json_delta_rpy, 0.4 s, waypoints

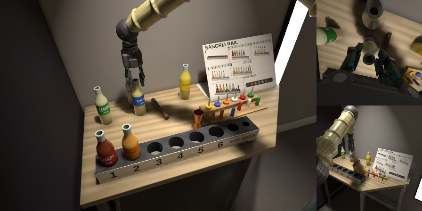R 903 -20 189, 1 0 -100, -30 -95 0, 44. Camera 208 276 623, 68 -40 -61, -55 -84 -6

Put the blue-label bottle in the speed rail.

{"arm": {"position": {"x": 0.0, "y": 0.4, "z": 0.4}, "rotation": {"roll": 0.0, "pitch": -0.1, "yaw": 0.0}, "grip": 0.03}}
